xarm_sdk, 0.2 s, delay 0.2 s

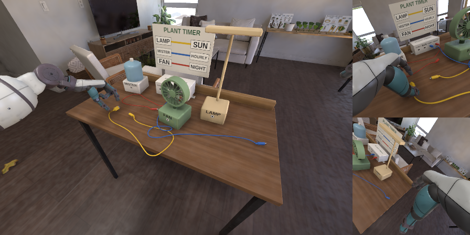R 536 -397 339, 0 0 -100, 100 0 0, 119, tips 21 -14 152, 30 130 154, 6 130 155. L 813 385 62, 0 -36 -93, -90 41 -16, 28, tips 26 -29 157, 30 -99 155, 9 -54 93. Base. Camera 251 6 478, 75 5 -66, 7 -100 0
right.set_servo_cartesian([536.2, -396.8, 339.4, 179.8, -0.2, 89.9])
right.set_gripper_position(850)
right.move_thumb(21.3, -13.6, 151.9)
right.move_index(29.9, 129.6, 153.6)
right.move_middle(5.8, 130.3, 154.5)
left.set_servo_cartesian([813.0, 385.4, 62.0, -170.5, -18.7, -117.9])
left.set_gripper_position(198)
left.move_thumb(26.4, -28.7, 156.8)
left.move_index(29.6, -99.4, 154.6)
left.move_middle(8.6, -54.4, 92.9)
base.move(0.0, 0.0, 0.0)

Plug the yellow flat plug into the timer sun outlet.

right.set_servo_cartesian([536.3, -397.0, 339.2, 179.8, -0.1, 89.9])
right.move_thumb(21.2, -13.5, 151.9)
right.move_index(30.0, 129.5, 153.6)
left.set_servo_cartesian([806.0, 383.3, 59.4, -171.2, -24.5, -100.2])
left.set_gripper_position(197)
left.move_thumb(26.5, -28.6, 156.8)
left.move_middle(8.6, -54.3, 93.3)
base.move(0.1, -0.1, 0.0)
